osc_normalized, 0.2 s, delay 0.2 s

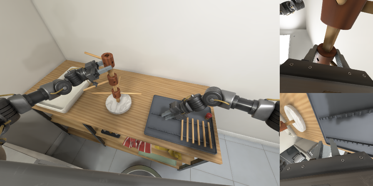R 467 -124 103, -4 65 -76, -21 -75 -63, 24. L 607 215 374, 31 -91 27, 94 33 0, 57. Base. Camera 125 5 727, 64 6 -77, 9 -100 0

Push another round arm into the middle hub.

[-0.101, -0.240, -0.060, -0.291, 0.226, 0.046, 0.57, 0.000, 0.000, 0.000, 0.000, 0.000, 0.000, 0.14, 0.000, 0.000, 0.000]
